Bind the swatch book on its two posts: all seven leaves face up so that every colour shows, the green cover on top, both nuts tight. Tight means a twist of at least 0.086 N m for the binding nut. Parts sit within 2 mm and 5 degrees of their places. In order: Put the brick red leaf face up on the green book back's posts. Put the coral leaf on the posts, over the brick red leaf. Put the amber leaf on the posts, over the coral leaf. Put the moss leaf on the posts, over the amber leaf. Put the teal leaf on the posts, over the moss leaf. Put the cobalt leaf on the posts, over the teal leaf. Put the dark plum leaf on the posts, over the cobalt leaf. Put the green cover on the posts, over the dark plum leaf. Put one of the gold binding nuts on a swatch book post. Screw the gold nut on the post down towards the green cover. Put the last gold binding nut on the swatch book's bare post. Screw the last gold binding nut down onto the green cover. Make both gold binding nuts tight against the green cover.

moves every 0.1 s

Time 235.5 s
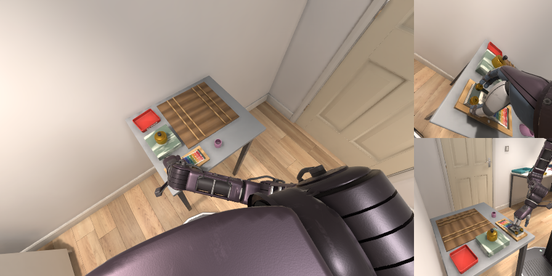C560 R464667310500600500450500587049t513509605i520570606m505570605r492534556l482533550e542623275 E478561

R503501504500477500500
R507501508500454500500
R509500511500444500500
R507500512499444500500
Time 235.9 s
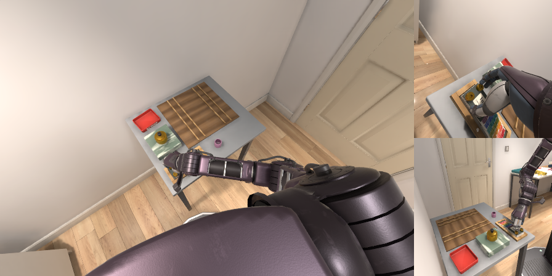C560 R465667312501600500418500558049t513509605i520570606m505570605r492534556l482533550e552615291 E478561

R504500513499448500500
R502500513499452500500
R499499513499455500500
R497499513500456500500
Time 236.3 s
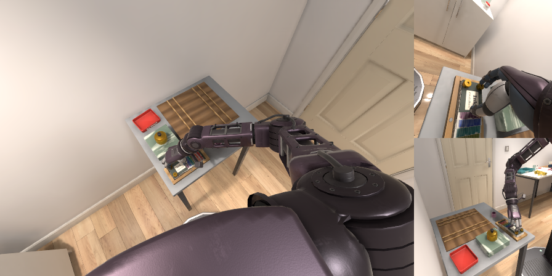C560 R467668318501600500402501478049t513509605i520570606m505570605r492534556l482533550e549599313 E478561

R495499512500455500500
R492499510499451500500
R490498508499451501500
R492498504499469501500
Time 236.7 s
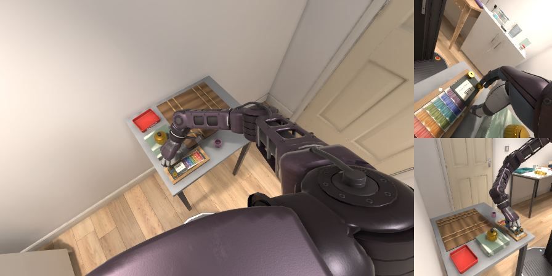C560 R464667322500600500439500421049t513509605i520570606m505570605r492534556l482533550e530595317 E478561

hold
hold
hold
hold
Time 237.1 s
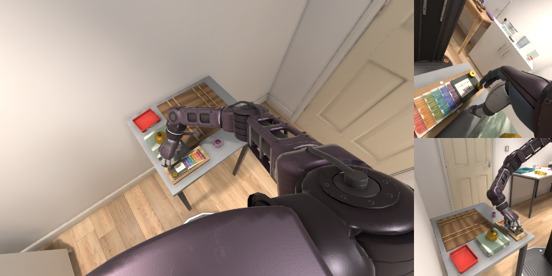C560 R464667323500600500447500415049t513509605i520570606m505570605r492534556l482533550e526595317 E478561

hold
R499500498
R500500498
hold
